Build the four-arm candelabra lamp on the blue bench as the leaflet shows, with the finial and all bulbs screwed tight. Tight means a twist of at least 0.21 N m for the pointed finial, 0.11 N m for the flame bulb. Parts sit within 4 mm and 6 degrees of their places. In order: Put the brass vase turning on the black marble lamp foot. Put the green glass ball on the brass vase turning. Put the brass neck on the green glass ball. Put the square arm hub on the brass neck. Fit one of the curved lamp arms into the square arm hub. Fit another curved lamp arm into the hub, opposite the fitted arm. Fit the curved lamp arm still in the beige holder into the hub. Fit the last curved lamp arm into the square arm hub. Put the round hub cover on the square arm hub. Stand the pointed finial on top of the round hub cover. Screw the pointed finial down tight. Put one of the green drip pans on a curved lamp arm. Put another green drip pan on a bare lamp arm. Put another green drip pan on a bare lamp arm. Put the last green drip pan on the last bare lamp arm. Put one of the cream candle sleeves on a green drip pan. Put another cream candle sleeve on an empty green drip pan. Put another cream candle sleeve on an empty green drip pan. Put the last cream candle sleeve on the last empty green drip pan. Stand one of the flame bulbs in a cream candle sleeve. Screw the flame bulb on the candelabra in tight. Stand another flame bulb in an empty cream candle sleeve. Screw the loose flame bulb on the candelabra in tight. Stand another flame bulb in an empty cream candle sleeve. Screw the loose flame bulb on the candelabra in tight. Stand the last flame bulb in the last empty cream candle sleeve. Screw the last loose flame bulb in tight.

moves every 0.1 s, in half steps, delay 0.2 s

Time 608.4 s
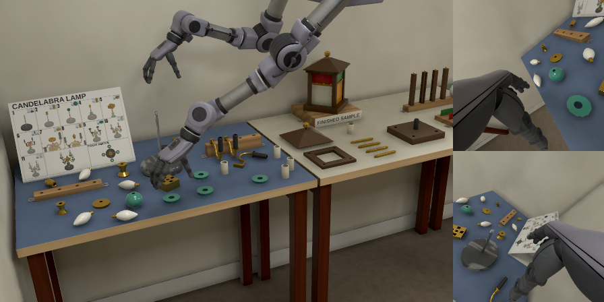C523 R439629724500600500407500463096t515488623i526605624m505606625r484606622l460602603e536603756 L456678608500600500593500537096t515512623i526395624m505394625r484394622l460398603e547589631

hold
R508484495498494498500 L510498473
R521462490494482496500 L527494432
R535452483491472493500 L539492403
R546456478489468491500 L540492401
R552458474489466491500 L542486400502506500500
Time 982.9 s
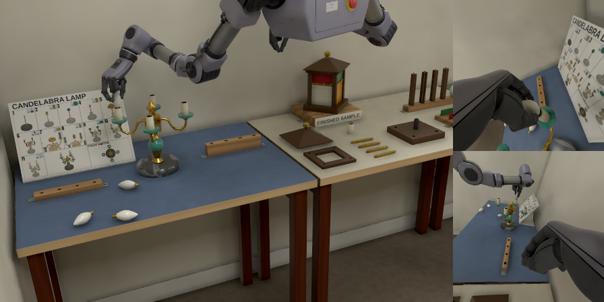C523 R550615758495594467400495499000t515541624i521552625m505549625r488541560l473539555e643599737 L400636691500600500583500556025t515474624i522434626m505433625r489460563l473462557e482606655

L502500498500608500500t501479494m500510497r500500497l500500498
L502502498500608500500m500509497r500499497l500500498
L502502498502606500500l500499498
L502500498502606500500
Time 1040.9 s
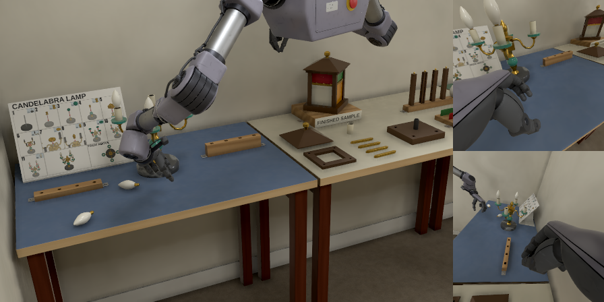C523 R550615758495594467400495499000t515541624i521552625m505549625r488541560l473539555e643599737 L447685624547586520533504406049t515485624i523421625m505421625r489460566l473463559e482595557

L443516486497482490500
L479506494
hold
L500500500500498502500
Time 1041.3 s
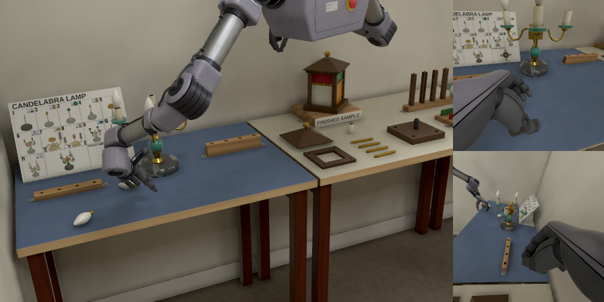C523 R550615758495594467400495499000t515541624i521552625m505549625r488541560l473539555e643599737 L435689621551582526545500411049t515485624i523421625m505421625r489460566l473463559e478600565

hold
hold
B500501499
B498505493
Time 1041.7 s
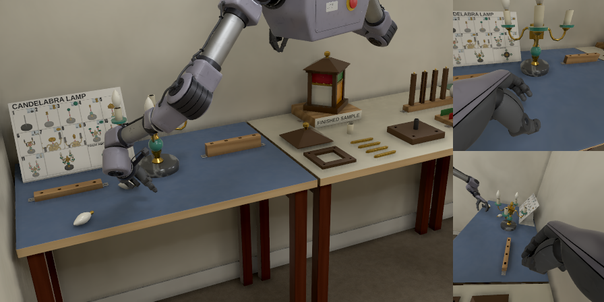C523 R550615758495594467400495499000t515541624i521552625m505549625r488541560l473539555e643599737 L435689621550582526546500411049t515485624i523421625m505421625r489460566l473463559e478600564

B494512483
B490521470
B486530457
B483537446
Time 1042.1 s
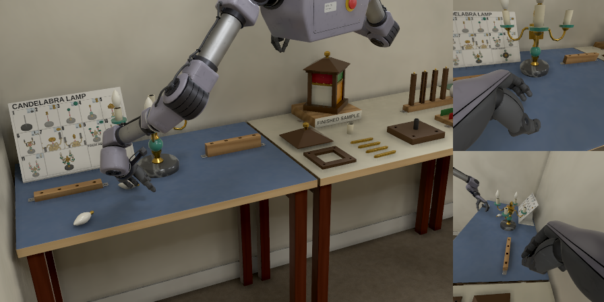C523 R554615755494594468400495504000t515541624i521552625m505549625r488541560l473539555e645599729 L432690623551582524542500409049t515485624i523421625m505421625r489460566l473463559e473600564

B481544437
L500500498 B479548431
B477553424
B477555422
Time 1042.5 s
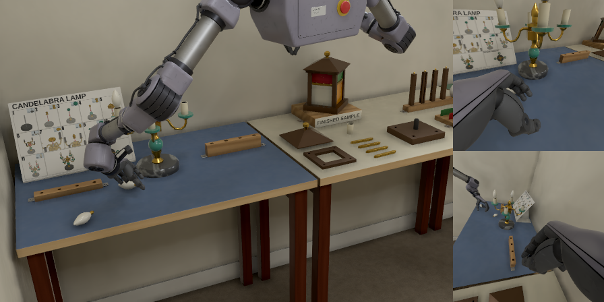C523 R565615738488594469403495522000t515541624i521552625m505549625r488541560l473539555e651598697 L423690630555582515525500403049t515485624i523421625m505421625r489460566l473463559e452600565

B477556421
B477555421
B477553424
B479548432
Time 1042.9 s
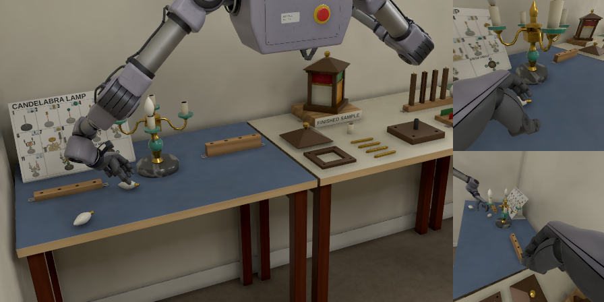C523 R576615714481594473410495544000t515541624i521552625m505549625r488541560l473539555e650598654 L412689641557582502502500400049t515485624i523421625m505421625r489460566l473463559e426600571

B481542439
B484536448
B487529457
B490521468
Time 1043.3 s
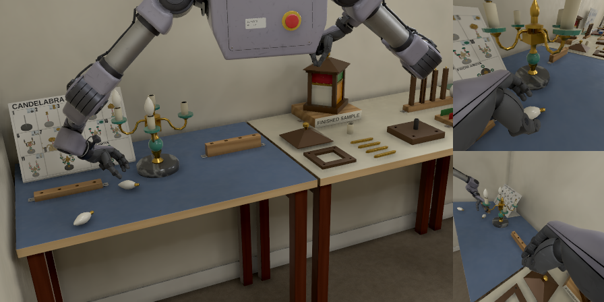C523 R580615693477594477420495559000t515541624i521552625m505549625r488541560l473539555e641598621 L405689652556582491484500401049t515485624i523421625m505421625r489460566l473463559e406600580

B494512482
hold
hold
hold
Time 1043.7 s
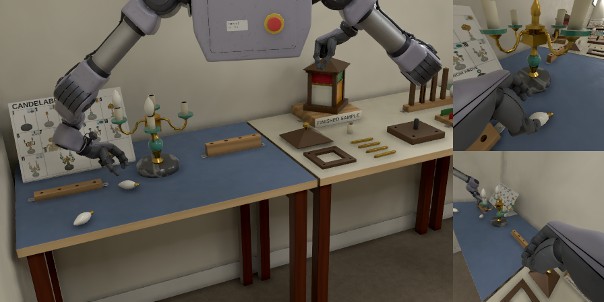C523 R580615686475594478423495564000t515541624i521552625m505549625r488541560l473539555e637599610 L403689656555583488478500402049t515485624i523421625m505421625r489460566l473463559e400600584

hold
hold
hold
L506532496
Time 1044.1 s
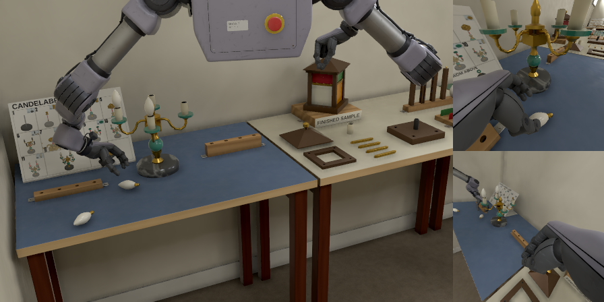C523 R580615686475594478423495564000t515541624i521552625m505549625r488541560l473539555e637599611 L404689656555583488478500402049t515485624i523421625m505421625r489460566l473463559e400600584

L513562491
L521566492
L516548495
L506530498
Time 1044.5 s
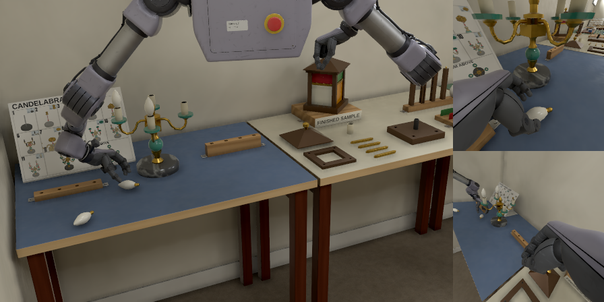C523 R580615686476594478423495564000t515541624i521552625m505549625r488541560l473539555e637599610 L407700654556582488478501402049t515485624i523421625m505421625r489460566l473463559e406606589

L504520498498502500500
L504510500
hold
hold
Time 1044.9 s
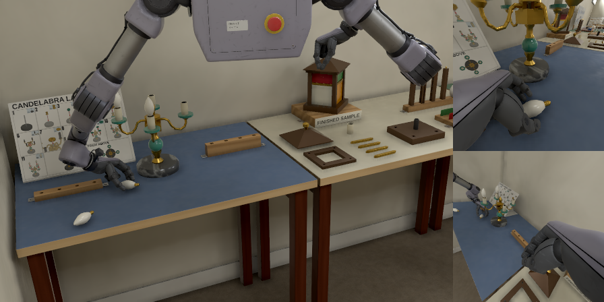C523 R580615686475594478423495564000t515541624i521552625m505549625r488541560l473539555e637599610 L408704654556582487477500403049t515485624i523421625m505421625r489460566l473463559e409609593

hold
Lt500496500i500503500m500503500
Lt500493500i499507500m500507500
Lt500490500i499510500m500510500
Lt500489500i499511500m500511500
Lt500490500i499511500m500511500
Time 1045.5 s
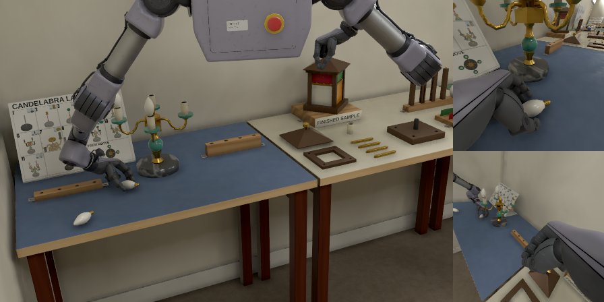C523 R580615686475594478423495564000t515541624i521552625m505549625r488541560l473539555e637599610 L407704654555582487477500403040t515480624i523425625m505426625r489460566l473463559e409609593

Lt500495500i500504500m500505500
Lt501497499i500501499m500501499
Lt501488496i500504498m500503497r500500498l500500498
Lt502480493i499508497m500508496r500500497
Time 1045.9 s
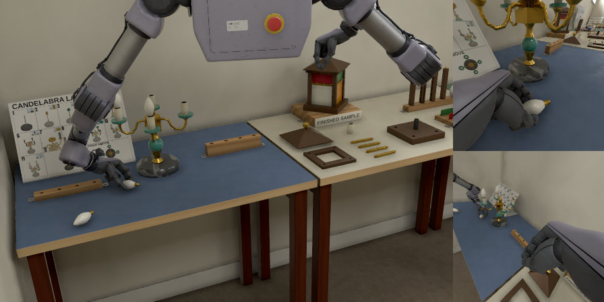C523 R580615686475594478423495564000t515541624i521552625m505549625r488541560l473539555e637599610 L407704654555582487477500403028t515476625i522432626m505434626r489460566l473463559e409609593

Lt502480494i499510498l500500497
Li499511498m500510497r500500497
Lr500500497l500500498
Li499511497l500500498
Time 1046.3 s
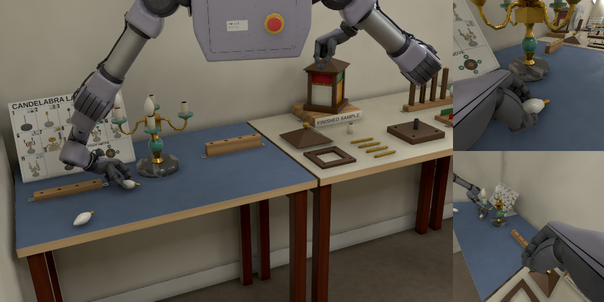C523 R580615686475594478423495564000t515541624i521552625m505549625r488541560l473539555e637599610 L407704654555582487477500403026t515473624i522432625m505433625r489460563l473462557e409609593

Lr500500497l500500498
hold
Lr500499497l500499498
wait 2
Lr500499499l500499498
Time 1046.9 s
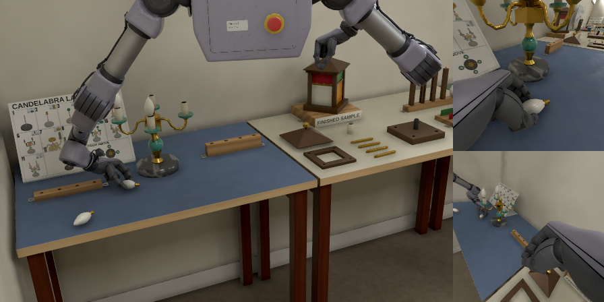C523 R580615686475594478423495564000t515541624i521552625m505549625r488541560l473539555e637599610 L407704654555582487477500403025t515473624i522432625m505434625r488459557l473461552e409609593

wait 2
L484472505504500506500r500499499l500499499
L465448513507502512500
L435448521511508517500
L421460536516510523500
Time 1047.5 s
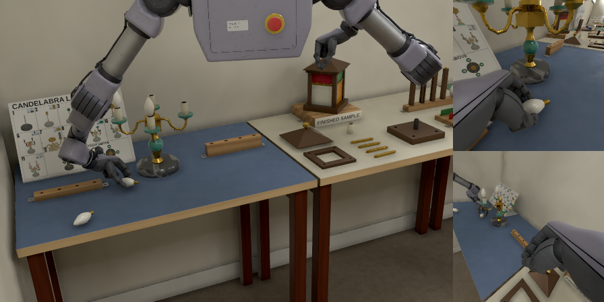C523 R580615686475594478423495564000t515541624i521552625m505549625r488541560l473539555e637599610 L404699655552585488477501403025t515473624i522432625m505434625r488458556l472460551e405605589

L417462546518510527500
L418456550518510531500
L426450556518510529500
L439444561520510529500
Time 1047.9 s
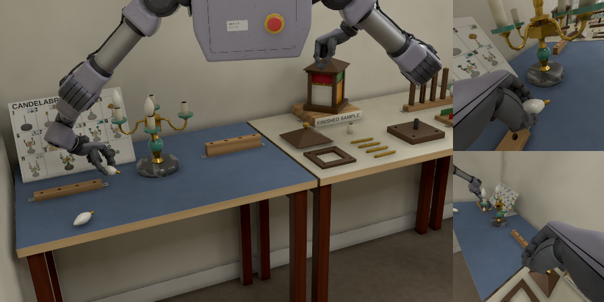C523 R580615686475594478423495564000t515541624i521552625m505549625r488541560l473539555e637599610 L386690664534594496469507405025t515473624i522432625m505434625r488457556l472460550e399599593

L449438568520512529500
L457434571518512531500
L470430575518510529500
L480428574518510529500
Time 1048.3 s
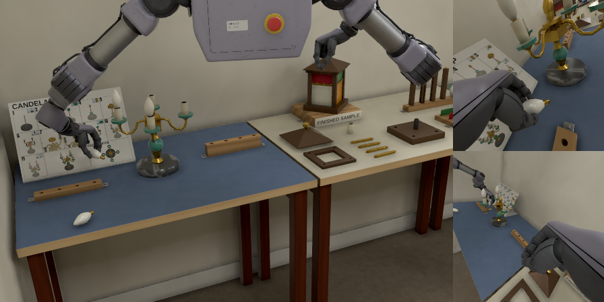C523 R580615686475594478423495564000t515541624i521552625m505549625r488541560l473539555e637599610 L374678678514599507459512410025t515473624i522432625m505434625r488457556l472460550e394594596

L492426575520510529500
L502426574520510529500
L512424573518512529500
L522424573518512529500
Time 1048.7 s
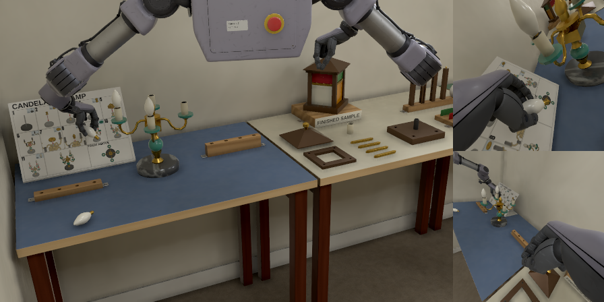C523 R580615686475594478423495564000t515541624i521552625m505549625r488541560l473539555e637599610 L371662694495598520450515415025t515473624i522432625m505434625r488457556l472460550e392590597

L534428572520510529500
L543430567520510529500
L553434562518510529500
L565438557518510529500
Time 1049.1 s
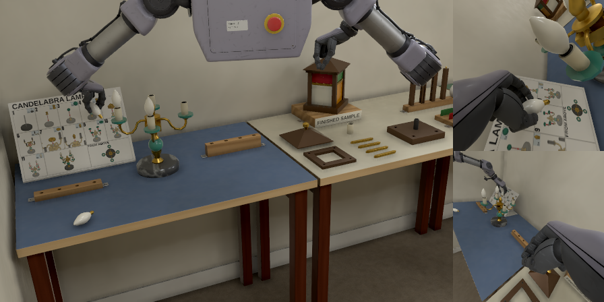C523 R580615686475594478423495564000t515541624i521552625m505549625r488541560l473539555e637599610 L376646710477591534440514421025t515473624i522432625m505434625r488457556l472460550e393592599

L576444550520510529500
L583450542520512531500
L595458533520512531500
L602466522518510529500
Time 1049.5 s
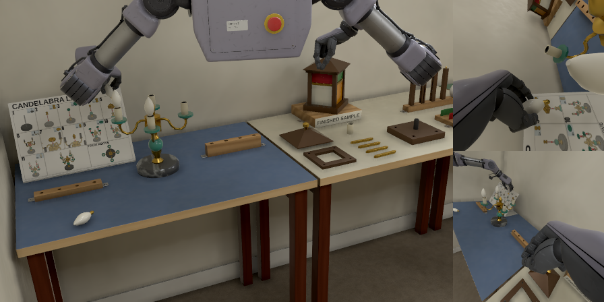C523 R580615686475594478423495564000t515541624i521552625m505549625r488541560l473539555e637599610 L391634721462579548431510428025t515473624i522432625m505434625r488457556l472460550e402602602

L607480510518510529500
L606490500518510529500
L608500490518512529500t501481495
L601504482518510527500
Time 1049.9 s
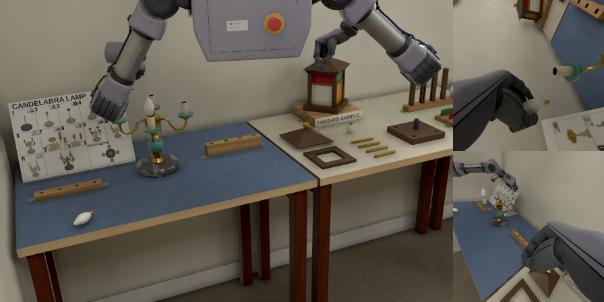C523 R580615686475594478423495564000t515541624i521552625m505549625r488541560l473539555e637599611 L412628724451563561424504435025t515473624i522432625m505434625r488457556l472460550e423617603

L561504487511506517500
L522502496
L498498502
hold
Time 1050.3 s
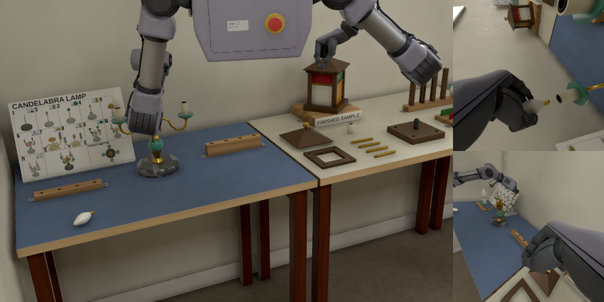C523 R580615686475594478423495564000t515541624i521552625m505549625r488541560l473539555e637599610 L426628722447551568421499439026t514474624i522432625m505434625r488457556l472460550e441624600

hold
hold
L502518498496500500500
L502534498494500498500
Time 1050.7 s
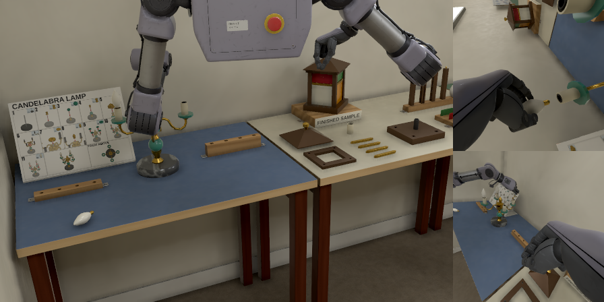C523 R580615686475594478423495564000t515541624i521552625m505549625r488541560l473539555e637599610 L426628722447551568421500439026t514474624i522432625m505434625r488457556l472460550e441624600

L502530498
L500514500498500500500
L500508500
L500506500
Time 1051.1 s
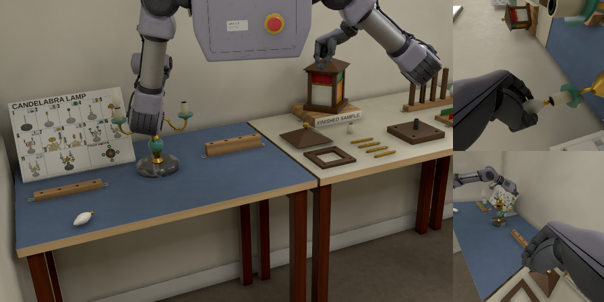C523 R580615686475594478423495564000t515541624i521552625m505549625r488541560l473539555e637599610 L426633722447553566421498439026t514474624i522432625m505434625r488457556l472460550e443625600

L500508500
L500508500
L500506500
L500506500
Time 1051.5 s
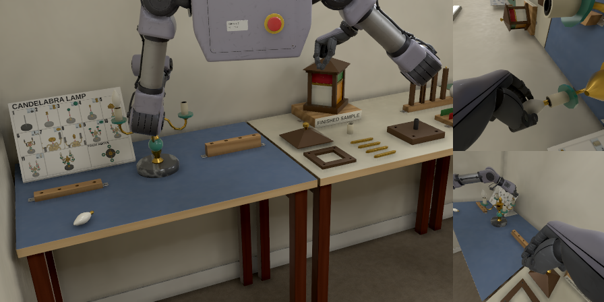C523 R580615686475594478423495564000t515541624i521552625m505549625r488541560l473539555e637599610 L426635722447553566421498439026t514474624i522432625m505434625r488457556l472460550e443625600

hold
hold
hold
L500500500500500498500t502485496i499508498m500507498
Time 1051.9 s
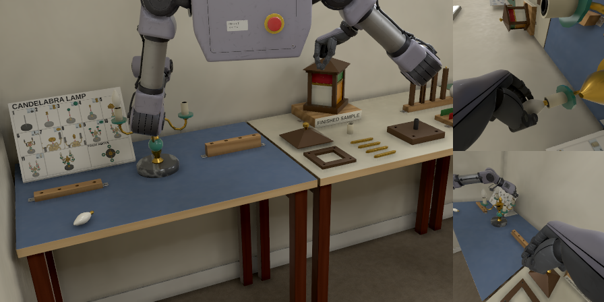C523 R580615686475594478423495564000t515541624i521552625m505549625r488541560l473539555e637599610 L426636722447553566421498439026t514474624i522433625m505434625r488457556l472460550e443625599

L500498500498498496500t501495499i500503499m500502499
L500496502491492489500t500501500i500499500m500499500
L500496504483488481500
L500494504478484478500i500499500m500499500
L498494504476482478500t501500500i500499500m500499500
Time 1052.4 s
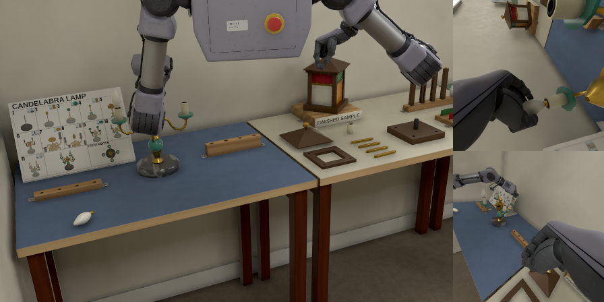C523 R580615686475594478423495564000t515541624i521552625m505549625r488541560l473539555e637599610 L426636722449561560424500435029t514476624i522431625m505432625r488457556l472460550e443625602

L500494506476482476500t500502500i500497500m500497500
L498494506476484474500t500504500i500496500m500496500
L498496506476482474500t500504500i500497500m500497500
L498496504476482474500t500502500m500498500r500501502l500501501
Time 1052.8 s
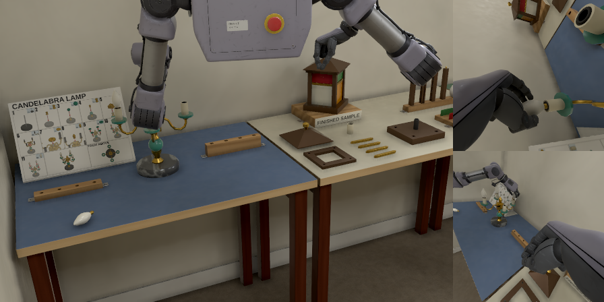C523 R580615686475594478423495564000t515541624i521552625m505549625r488541560l473539555e637599610 L427635722455579542433501426034t514478624i523428625m505429625r488457556l472460550e442623611

L498496504478484474500t501501500m500498500r500501505l500501504
L496496504480484471500r500501506l501503505
L494496504480482471500r500501506l501502506
L496496504480482471500r500501505l500501505
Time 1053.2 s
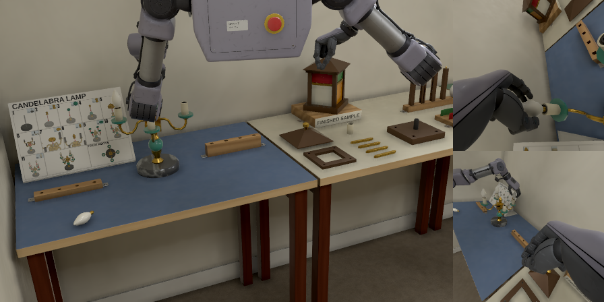C523 R580615686475594478423495564000t515541624i521552625m505549625r488541560l473539555e637599610 L426635723467592523443500418038t515480624i523427625m505427625r488459560l473462554e438620619

L494496504482482469500r500501504
L494498504484484469500
L494500504484484469500l500500501
L494500504486482471500
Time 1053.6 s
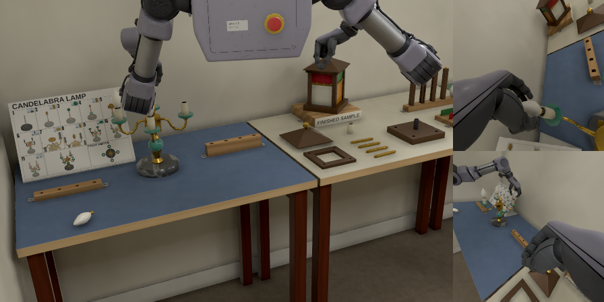C523 R580615686475594478423495564000t515541624i521552625m505549625r488541560l473539555e637599610 L426635723486599507453500411038t515480624i523427625m505426625r489460565l473463559e432615625

L496498502492476481500
L498500500497468492500
L502500500500466500500
L502500500500466502500
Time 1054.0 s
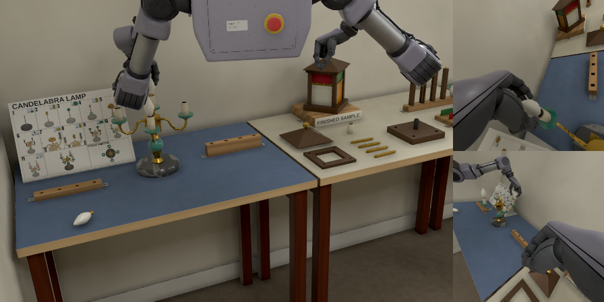C523 R580615686475594478423495564000t515541624i521552625m505549625r488541560l473539555e637599610 L426635723500600500470500405038t515480624i523427625m505426625r489460566l473463559e429614626

L500500500500466502500
L500502500500462500500
L500502502500438500500
L500500502500412500500
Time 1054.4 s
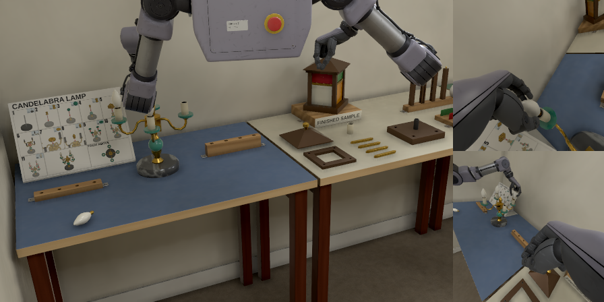C523 R580615686475594478423495564000t515541624i521552625m505549625r488541560l473539555e637599610 L426635723500600500501500400038t515480624i523427625m505426625r489460566l473463559e436617625

L502500502500400502500
L500500502500394502500
L502500500498394502500
L500498500498396502500
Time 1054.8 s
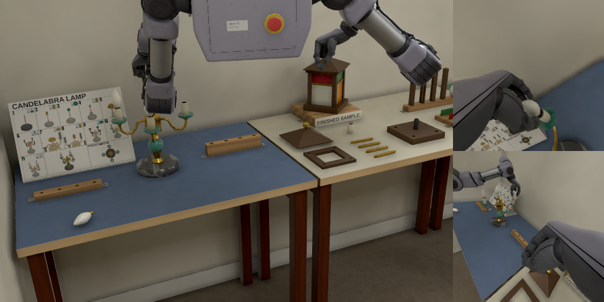C523 R580615686475594478423495564000t515541624i521552625m505549625r488541560l473539555e637599610 L426635723501600500560500420038t515480624i523427625m505426625r489460566l473463559e454619630

L500498502498396502500
L500500502498396502500
L500500502498396502500
L500500500498400502500
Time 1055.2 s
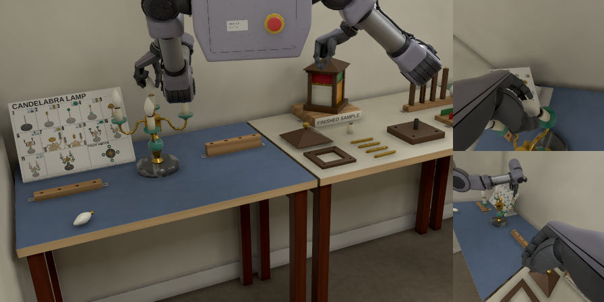C523 R580615686475594478423495564000t515541624i521552625m505549625r488541560l473539555e637599610 L426635723501600500598499482038t515480624i523427625m505426625r489460566l473463559e464613643

L498498500498438502500
hold
hold
hold
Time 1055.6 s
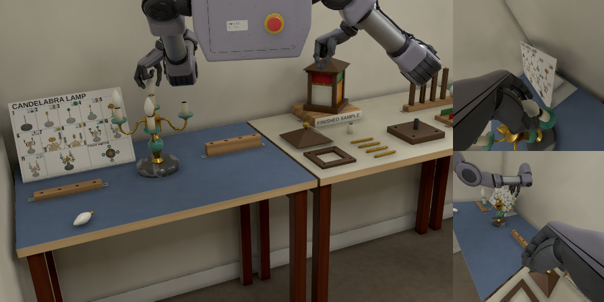C523 R580615686475594478423495564000t515541624i521552625m505549625r488541560l473539555e637599610 L426635723500600500596500529038t515480624i523427625m505426625r489460566l473463559e465605652

Lt500499500i500501500m500502500
Lt500495500i500505500m500505500
hold
L500500500502502500500t500496500i500505500m500505500
L500500500502504500500t500496500i500504500m500504500
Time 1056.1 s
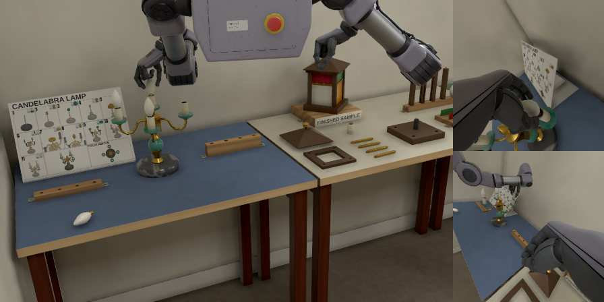C523 R580615686475594478423495564000t515541624i521552625m505549625r488541560l473539555e637599610 L426635723500600500596500529033t515477624i523430625m505429625r489460566l473463559e465605652

L500500500500506500500t500499500
L500500500498514500500t500495499m500502499
L500500500500528500500t501489497i500504498m500504498r500500497l500500498
L500502500500562498500t501484496i500506498m500506497
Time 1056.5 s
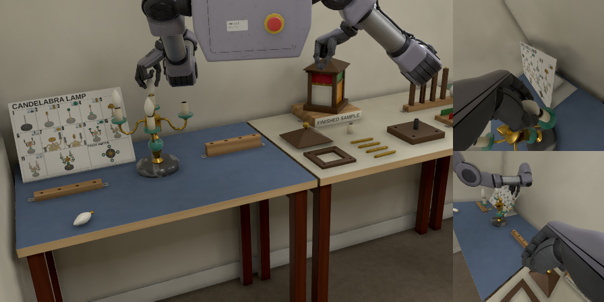C523 R580615686475594478423495564000t515541624i521552625m505549625r488541560l473539555e637599610 L425635723500600500597500525028t515476624i522433626m505433626r489460566l473463559e465606651

L500500500500594500500t501486496r500500497l500500497
L500500500500608500500t501486497i499508499m500507498r500500497
L500500498502610500500l500500498
L500500500502612500500r500500497l500500498
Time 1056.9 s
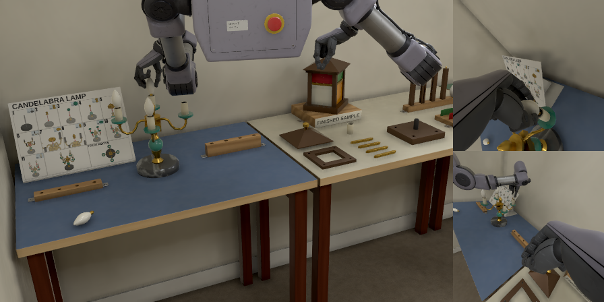C523 R580615686475594478423495564000t515541624i521552625m505549625r488541560l473539555e637599610 L426635723500600500597500474025t515473624i522434625m505433625r489460562l473463557e463614640

L500500498502614500500t501485496r500499497l500500498
L500500498500614500500
L500500498500612500500i500507498r500499498l500499498
L500500500500616498500
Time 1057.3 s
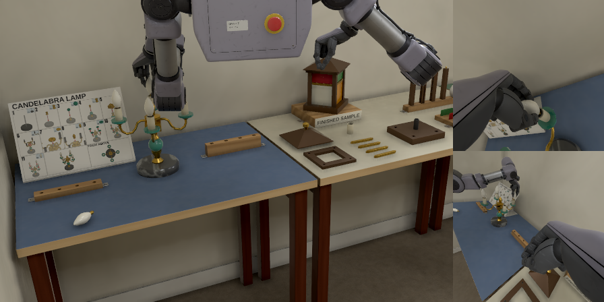C523 R580615686475594478423495564000t515541624i521552625m505549625r488541560l473539555e637599610 L426635723500600500548500412025t515474624i522434626m505434625r488459559l473463554e449619628

L500500500500614498500t500486497r500499498l500499498
L498500500500612496500
L498500500500614496500
L498500500500612496500t500486496r500499499l500499499
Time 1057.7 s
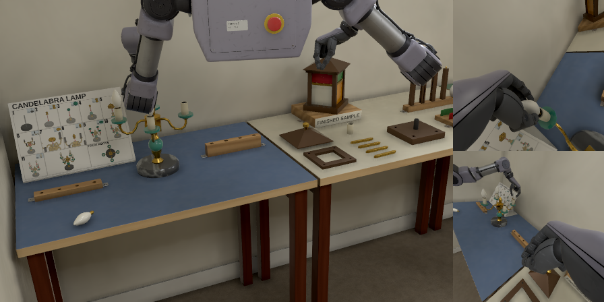C523 R580615686475594478423495564000t515541624i521552625m505549625r488541560l473539555e637599610 L426635723498600500468499405025t515474624i522434625m505434625r488458557l473462552e428613627

L498500500500614498500
L498500500500612498500t500487496i500506498m500505498l500499499
L498498500498604498500t500487497m500506498
L500498500498570498500t500486496l500499500
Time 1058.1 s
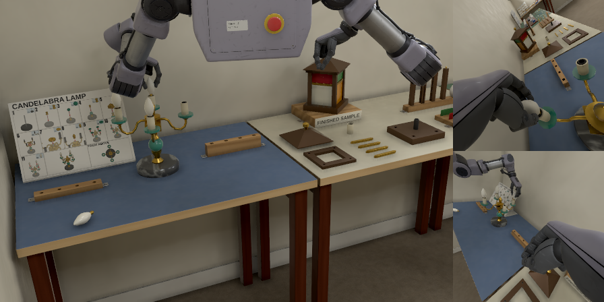C523 R580615686475594478423495564000t515541624i521552625m505549625r488541560l473539555e637599610 L426635723499600501409499458025t515474624i522434625m505434625r488457555l472461551e425602642

L502498500498526498500i500507498
hold
L500498502
hold
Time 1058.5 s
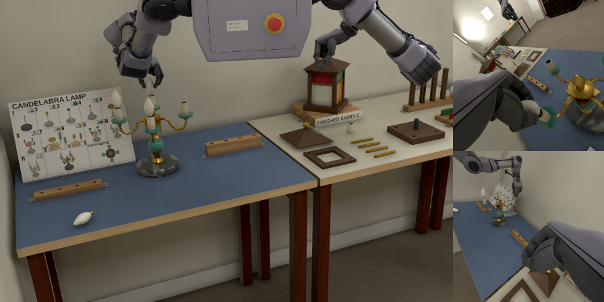C523 R580615686475594478423495564000t515541624i521552625m505549625r488541560l473539555e637599610 L426635723500600501400500498025t515474624i522434625m505433625r488457555l472460551e428596651

hold
Lt500489497i500505498m500505498
L500498502500498500500t500496499i500502499m500502499
L500498502500494500500t500501500i500499500m500499500
L500498502500482500500
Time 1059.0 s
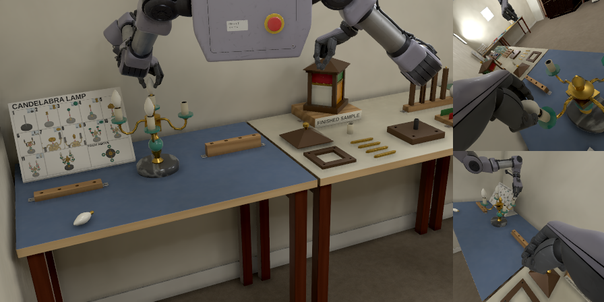C523 R580615686475594478423495564000t515541624i521552625m505549625r488541560l473539555e637599610 L426635723500600500400500497026t515474624i522433625m505433625r488457555l472460551e428596651

L500500502500450502500t500501500i500499500m500499500
L500502500500418502500i500499500m500499500
L502502498500402500500t500503500i500498500m500497500
L502500498502398498500t500504500i500496500m500496500
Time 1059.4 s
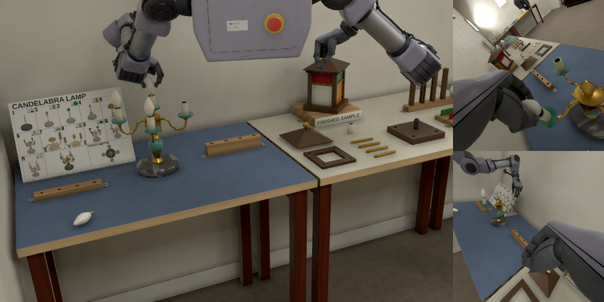C523 R580615686475594478423495564000t515541624i521552625m505549625r488541560l473539555e637599610 L426635723499600500407499464029t515476624i522432625m505432625r488457555l472460551e425602642

L502500500502396498500t500503500
L500502500502398500500i500497500m500497500r500501503l500501503
L500502502502398500500r500501505l501502505
L502502500500396500500r500501505l501502506
